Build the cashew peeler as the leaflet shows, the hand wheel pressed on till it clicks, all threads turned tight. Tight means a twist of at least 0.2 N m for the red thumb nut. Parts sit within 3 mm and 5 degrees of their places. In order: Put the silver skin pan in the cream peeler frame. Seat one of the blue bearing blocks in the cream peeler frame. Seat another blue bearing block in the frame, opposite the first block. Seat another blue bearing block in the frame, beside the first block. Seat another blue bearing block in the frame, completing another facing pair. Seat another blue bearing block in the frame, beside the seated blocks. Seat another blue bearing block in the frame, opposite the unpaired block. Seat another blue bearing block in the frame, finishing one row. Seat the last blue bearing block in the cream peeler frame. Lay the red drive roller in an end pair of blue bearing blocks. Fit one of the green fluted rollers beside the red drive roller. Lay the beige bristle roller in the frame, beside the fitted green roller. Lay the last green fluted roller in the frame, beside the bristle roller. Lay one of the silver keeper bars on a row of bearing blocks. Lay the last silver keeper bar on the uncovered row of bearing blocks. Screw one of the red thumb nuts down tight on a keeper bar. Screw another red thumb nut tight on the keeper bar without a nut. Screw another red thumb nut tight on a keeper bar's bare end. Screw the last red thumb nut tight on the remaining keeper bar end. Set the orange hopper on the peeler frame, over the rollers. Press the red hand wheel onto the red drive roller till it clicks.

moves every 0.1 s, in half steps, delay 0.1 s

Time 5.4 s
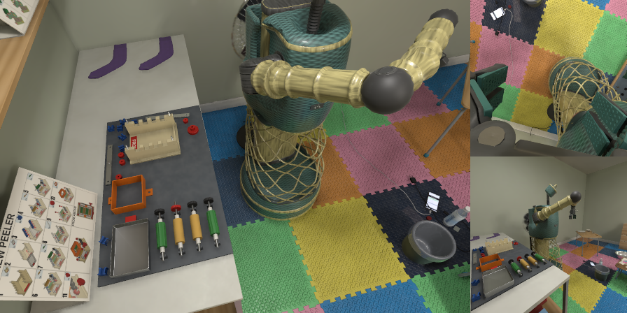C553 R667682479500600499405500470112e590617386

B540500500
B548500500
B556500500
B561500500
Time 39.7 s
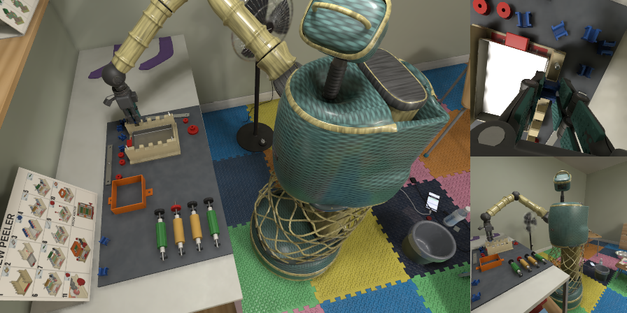C553 R374720472500600499476501597023e460599528

R502510499
R500510500
R500510500
R502510499
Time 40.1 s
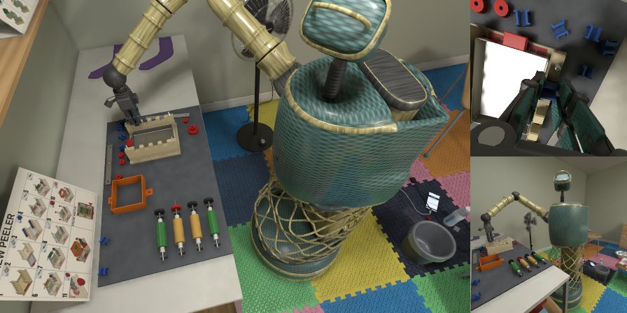C553 R374723472500600499476501597023e459600527

R502510499
R502510499
R500510500
R500508500
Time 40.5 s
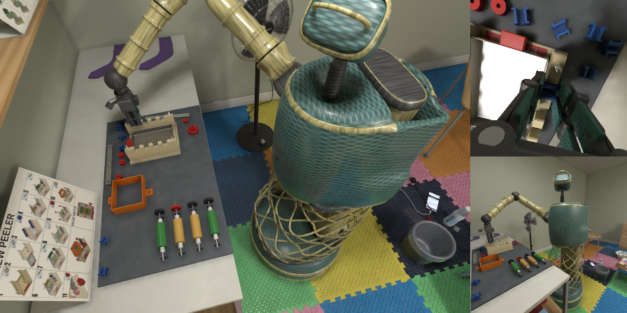C553 R374725472500600499476501597023e459601527

R500506497
hold
hold
R500504500
